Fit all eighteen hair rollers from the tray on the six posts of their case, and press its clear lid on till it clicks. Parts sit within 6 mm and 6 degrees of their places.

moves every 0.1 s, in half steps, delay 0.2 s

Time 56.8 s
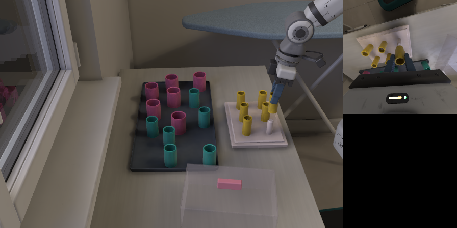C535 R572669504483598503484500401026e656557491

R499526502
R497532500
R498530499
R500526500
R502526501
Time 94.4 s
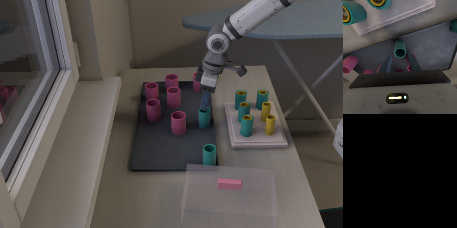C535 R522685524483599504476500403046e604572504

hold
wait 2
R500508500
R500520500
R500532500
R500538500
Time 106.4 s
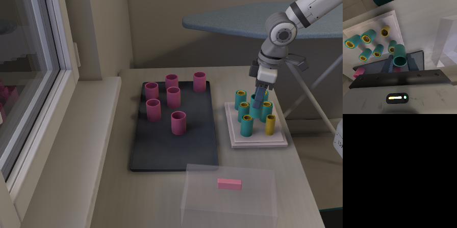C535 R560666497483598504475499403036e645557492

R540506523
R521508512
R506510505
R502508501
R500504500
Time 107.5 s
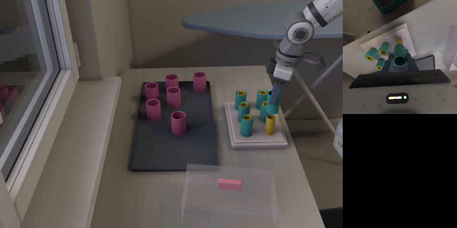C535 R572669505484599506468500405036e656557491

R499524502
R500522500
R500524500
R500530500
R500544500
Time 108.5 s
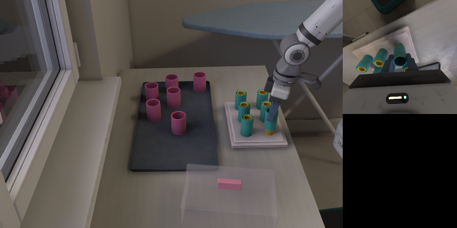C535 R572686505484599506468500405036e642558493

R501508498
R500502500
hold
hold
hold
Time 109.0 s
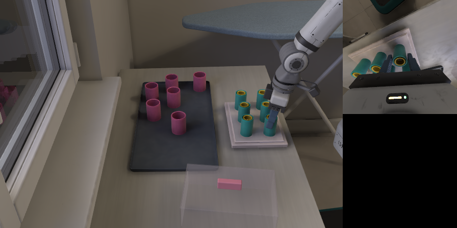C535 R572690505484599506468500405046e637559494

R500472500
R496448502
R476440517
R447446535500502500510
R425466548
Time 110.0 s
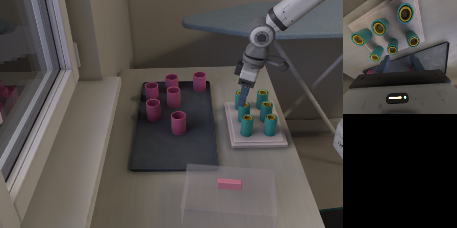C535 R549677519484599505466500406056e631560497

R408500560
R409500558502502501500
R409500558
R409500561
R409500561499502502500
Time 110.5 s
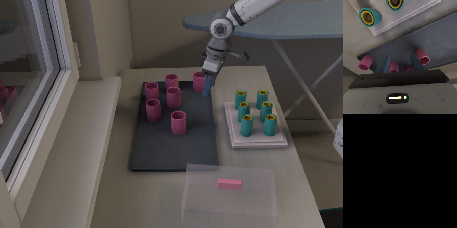C535 R523677535484599506465500406056e610569506

R409500558
R409500558502502501500
R409500558502502501500
R409504558502504501500
R410508557
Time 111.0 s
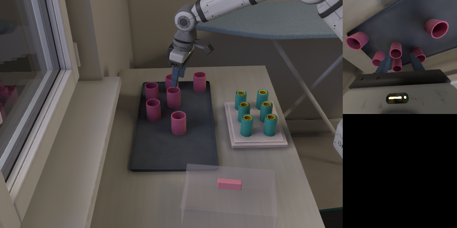C535 R496677553485599506463500407056e587589518

R421516550
R438524541
R464526523
R484522511
R496514502
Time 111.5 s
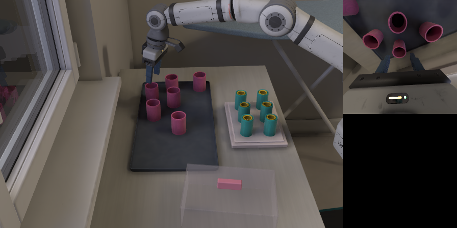C535 R478682564485599506462500408056e573611525

R499508502
R500504500
R500502500
hold
hold
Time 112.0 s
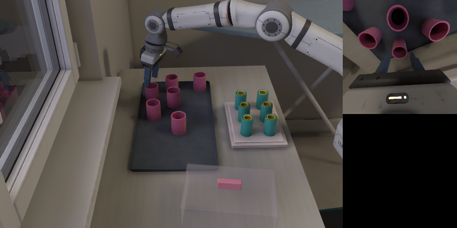C535 R477685565484599507462500408056e571615526

hold
R500508500
R500518500
R500532500
R502538501
R502532501
R500518500
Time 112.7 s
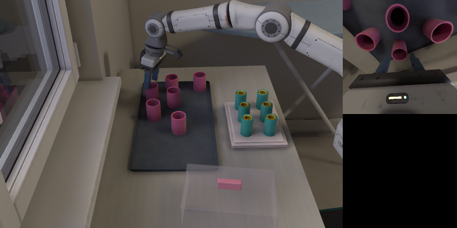C535 R477689565484599507462500408056e571616526

R500508500
hold
hold
R500498500500500500487
hold
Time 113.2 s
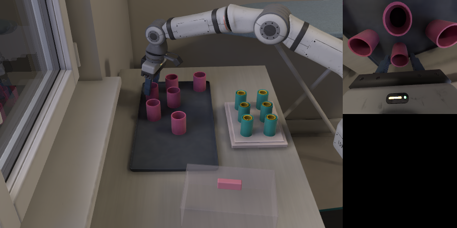C535 R477694565484599507462500408056e570618526

hold
hold
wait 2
R500486500500500500496
R500466500
R503438500
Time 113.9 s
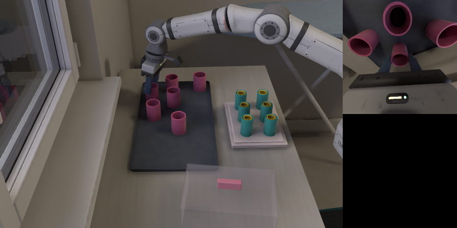C535 R477694565484599507462500408046e570618526

R506416499
R519406495
R537410488
R562430479500502500500
R581454474
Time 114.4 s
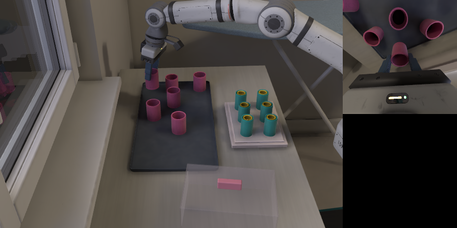C535 R478677565484598507462500408046e573611525

R593478471498502499500
R597492469498502499500
R599498468498504499500
R599498468
R600500469501502498500
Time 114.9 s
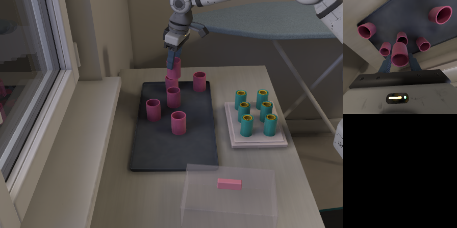C535 R500666558484598507460500408046e592584518

R599502468501502498500
R599500468498504499500
R597500469
R597500469498502499500
R595500470501502498500
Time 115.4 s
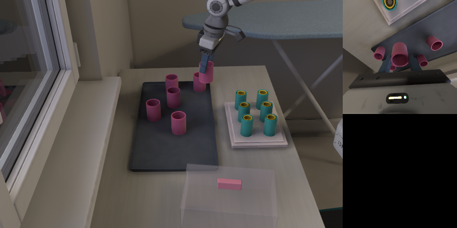C535 R527666549484598508458500409046e613568510

R584502474501502498500
R567504479498502499500
R544508486
R523510493
R508510496
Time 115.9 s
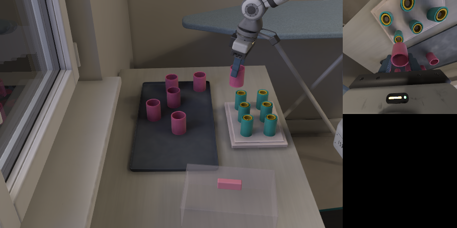C535 R552667542484598507456500410046e633560502

R501506498
R500504500
hold
hold
R500500500
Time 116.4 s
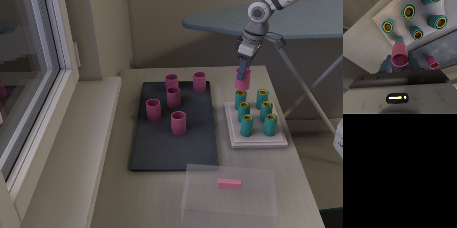C535 R554668541484599507456500410046e633560502

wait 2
R499512502
R499522502
R497526500
R498528499
R500540500
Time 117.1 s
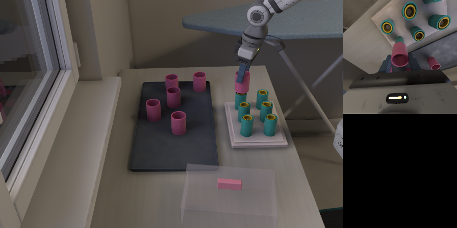C535 R554673541484599507456500410046e631561503

R500552500
R500558500
R500556500
R501542498
R500526500500500500510
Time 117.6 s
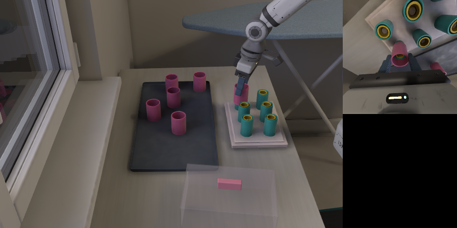C535 R554686541485599507456500410046e623564507

R500510500
hold
hold
hold
R502500501
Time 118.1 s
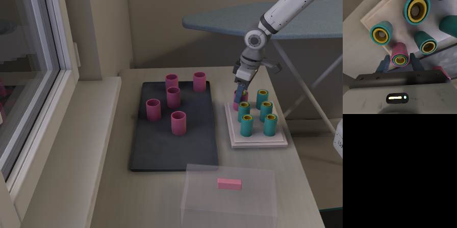C535 R554690541485599507456500410056e621565508

hold
R500500500
hold
R500496500
R500474500
R496450502
R478442516
R451448533
R430468547500502500500
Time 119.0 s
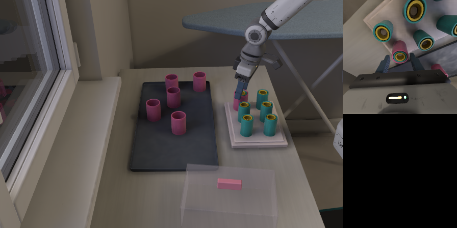C535 R554684541484599507456500410056e624563507

R420486554
R415496558500502500500
R415500558500502500500
R416500556502502501500
R415500558502502501500
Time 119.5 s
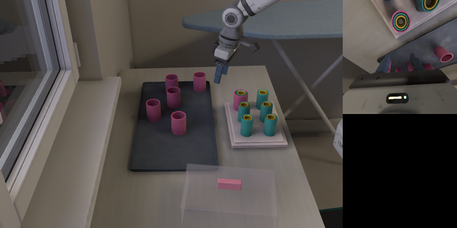C535 R535676553485599507455500411056e613569513

R415500558502504501500
R415502558
R417506557
R420512554500502500500
R432520546
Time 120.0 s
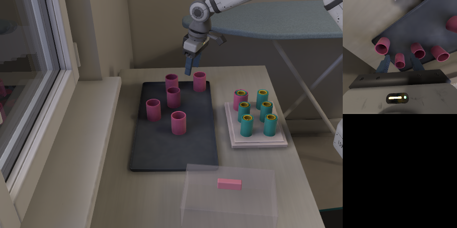C535 R509677571485599508453500412056e592587526

R447528535
R471526521
R488522509
R497512500
R500508500
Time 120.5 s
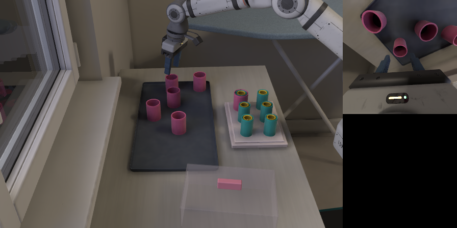C535 R495683580486599508452500412056e582602532

R500504500
R500502500
hold
hold
hold
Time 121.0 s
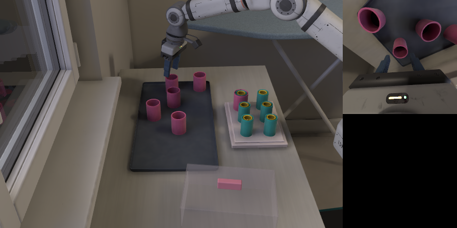C535 R495685580485599508452500412056e582603532

R501508498
R502520497
R500532497
R498538499
R500532500
R500520500
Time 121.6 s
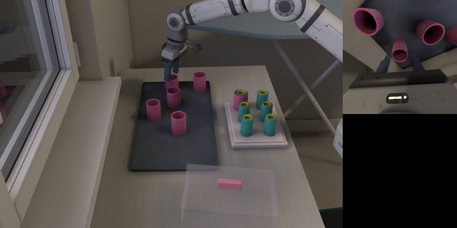C535 R495690580485599508452500412056e581604532

hold
R501502498
R503500500500500500488
hold
hold
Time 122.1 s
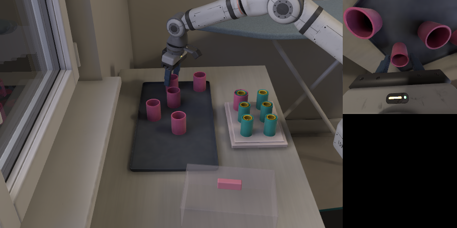C535 R495694579485599508452500412053e580605532

R500498500500500500495
hold
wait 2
R500486500
R500466500
R500436500
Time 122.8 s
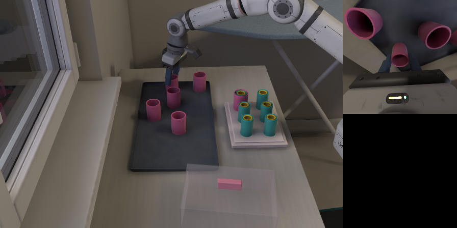C535 R495694580485599508452500412046e580605532

R502414497
R515406487
R531412471
R550432452500494500500
R562454439500488500500
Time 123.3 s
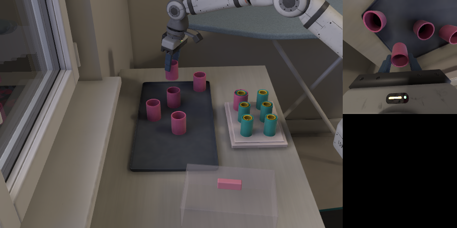C535 R497674578485599508452500412046e587594528

R571476431500484500500
R574492428500484500500
R575498426498484499500
R574498428498484499500
R574500428498486499500
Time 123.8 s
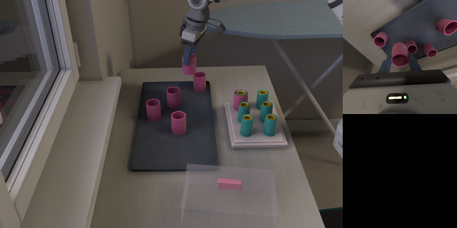C535 R513666562483598507461500408046e601577518

R575500426498486499500
R575500426500484500500
R574498428500484500500
R574498428500486497500
R572500430500486497500
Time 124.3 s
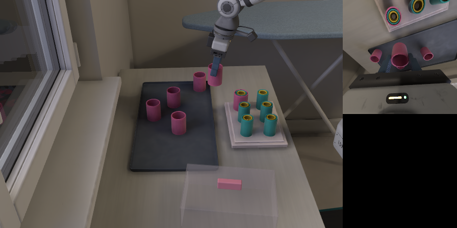C535 R536666540482598504477500403046e623563505

R563504438498488499500
R551506451498492499500
R533508467498496499500
R518508481500498500500
R506508492
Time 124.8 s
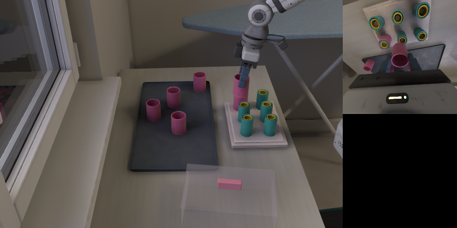C535 R552666525483598502486500401046e636559498

R501508498
hold
R500502500
hold
hold
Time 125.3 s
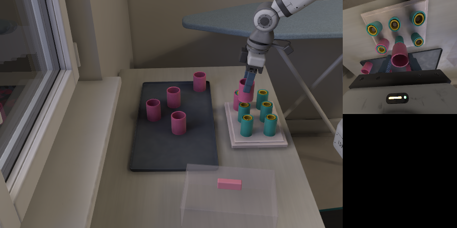C535 R554668522483599502487500401046e638559497

hold
R502510501
R502522501
R499528502
R500530500
R500540500
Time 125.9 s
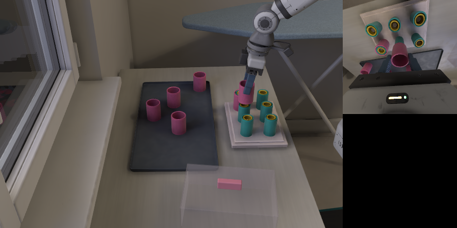C535 R554671522483598502487500401046e636559498

R500550500
R500558500
R500558500
R500542500
R500526500500500500510
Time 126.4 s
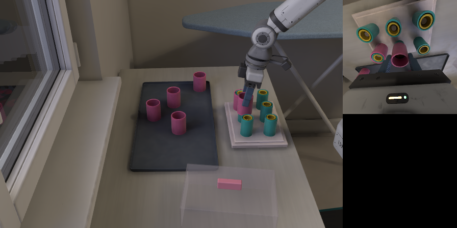C535 R554683522483599502487500401046e628561500

R500510500
hold
hold
hold
R500500500
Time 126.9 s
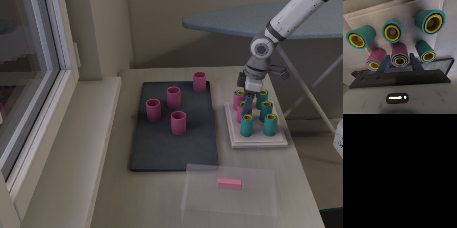C535 R554690522483599502487500401056e623563502

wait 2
R500474500
R496448502
R469440507
R437450512500502500500
R411470517500504500500
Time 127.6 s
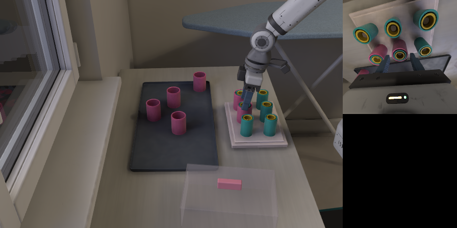C535 R553682523483598502487500401056e627561500

R400486521500506500500
R394496522500506500500
R393500521500506500500
R394500522499506502500
R393500523500506503500
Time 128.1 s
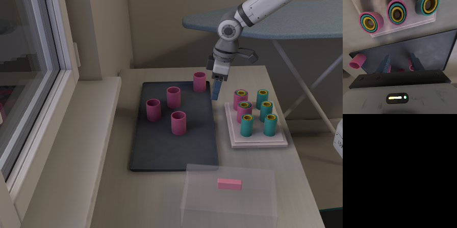C535 R528676528484599503483500401056e614567503

R394500522502506501500
R394502522500506500500
R394506522499506502500
R397510521500506503500
R411518517
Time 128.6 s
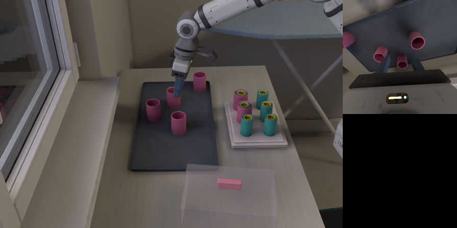C535 R498677534484599504477500403056e592581508

R432526513
R460528509
R482524504
R494514501
R500508500500502500500
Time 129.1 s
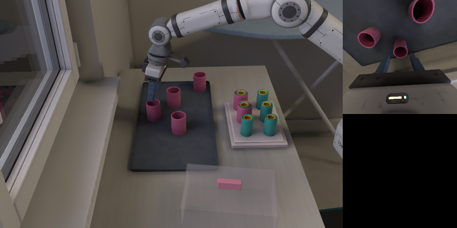C535 R480683537484599504475500403056e576599512

R501504498
R501502498
hold
hold
hold
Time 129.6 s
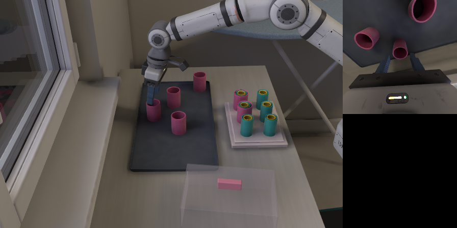C535 R480685537484599504474500403056e575600512

R500508500
R500520500
R498532499
R498538499
R498532499
R500520500
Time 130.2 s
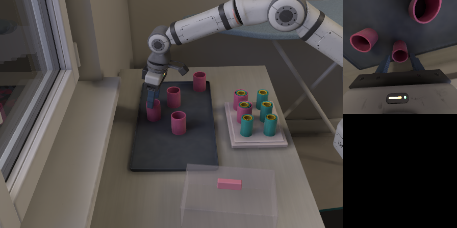C535 R479690537484599504474500403056e575602512

R500508500
hold
hold
R500498500500500500487
hold
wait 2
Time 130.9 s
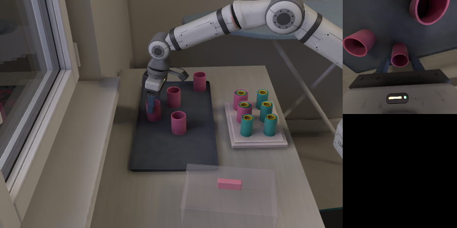C535 R479694537484599504474500403056e573604512

hold
hold
R502500501500500500496
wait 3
R500486500
R501466498
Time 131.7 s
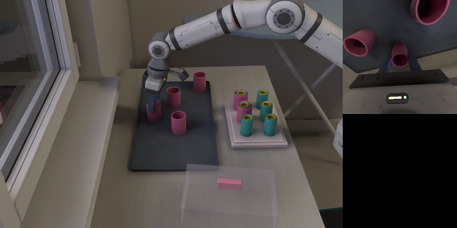C535 R479694537484599504474500403046e573604512

R501436498
R504416498
R516408492
R535410484
R561430474500498500500
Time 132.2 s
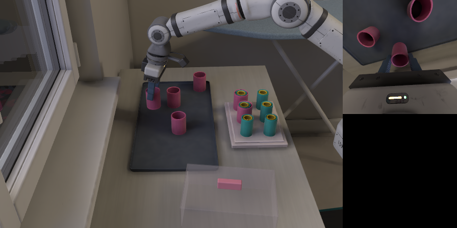C535 R480679537483599504474500403046e576599512

R580454466500496500500
R589476460500494500500
R593490458498494499500
R595498460498496499500
R593500458500496500500
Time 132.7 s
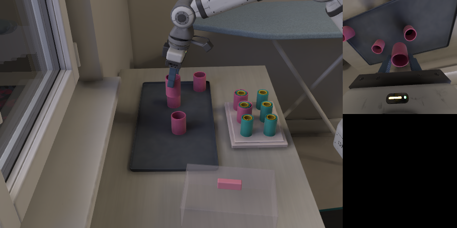C535 R499666528483598504478500403046e593580506

R594500457501494498500
R595498460500494497500
R595498460498496499500
R593500458498496499500
R593500458500494500500
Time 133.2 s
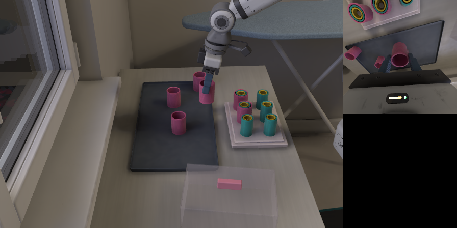C535 R525665517483598503482500402046e614566500

R590500459501494498500
R581502464
R565506472498498499500
R542508482
R523508490
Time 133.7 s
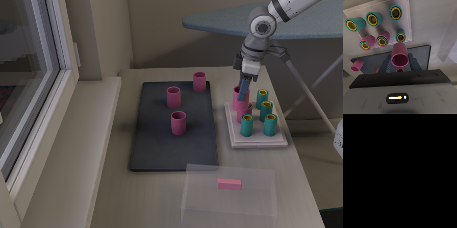C535 R551666506482598503486500401046e639558494

R508508496
R501508498
hold
R500502500
hold
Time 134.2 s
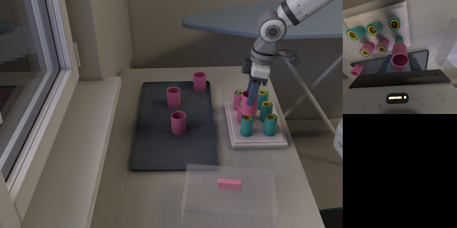C535 R554668505483598502487500401046e640558493

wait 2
R499512502
R499522502
R499528502
R502528501
R500540500
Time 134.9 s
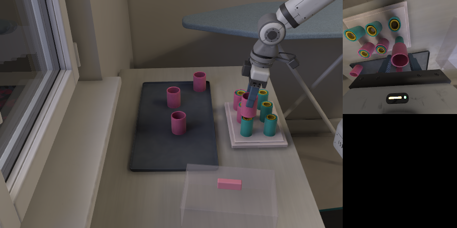C535 R554671505483598502487500401046e638558494

R500552500
R500558500
R500556500
R500542500
R500526500500500500510
